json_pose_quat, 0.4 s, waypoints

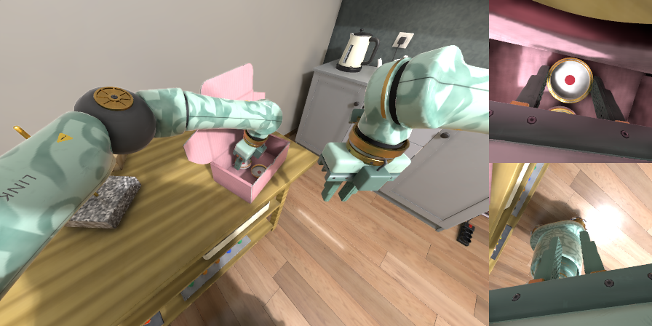R 412 -189 140, 0 1 -100, 1 -100 -1, 26. L 627 4 20, 20 26 -95, 80 -59 1, 57. Base. Head 0 46. Camera 224 0 428, 69 0 -72, 0 -100 0
{"right": {"position": [0.412, -0.189, 0.140], "rotation": [0.004, -1.000, -0.003, -0.001], "gripper": 0.026}, "left": {"position": [0.627, 0.004, 0.020], "rotation": [0.071, -0.880, -0.445, -0.148], "gripper": 0.057}, "base": [0.000, 0.000, 0.000], "head": [0.000, 0.803]}

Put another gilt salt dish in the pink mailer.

{"right": {"position": [0.412, -0.188, 0.140]}, "left": {"position": [0.626, 0.004, 0.020], "rotation": [0.073, -0.881, -0.442, -0.149], "gripper": 0.067}, "head": [-0.002, 0.804]}
